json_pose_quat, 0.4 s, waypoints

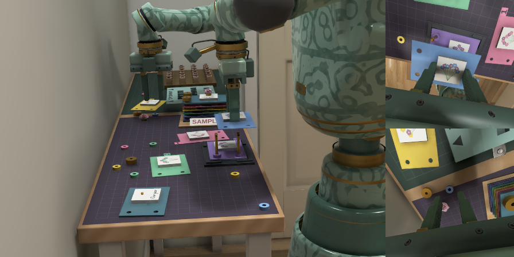R 474 -283 59, 0 0 -100, -97 26 1, 30. L 335 81 96, -1 1 -100, -13 -99 -1, 48. Base. Camera 589 1147 406, -15 -94 -30, -98 17 -5
{"right": {"position": [0.474, -0.283, 0.059], "rotation": [0.001, 0.608, -0.794, -0.003], "gripper": 0.030}, "left": {"position": [0.335, 0.081, 0.096], "rotation": [0.003, -0.998, 0.066, 0.004], "gripper": 0.048}, "base": [0.000, 0.000, 0.000]}

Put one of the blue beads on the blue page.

{"left": {"position": [0.347, 0.068, 0.090], "rotation": [0.002, -0.998, 0.068, 0.005], "gripper": 0.043}}
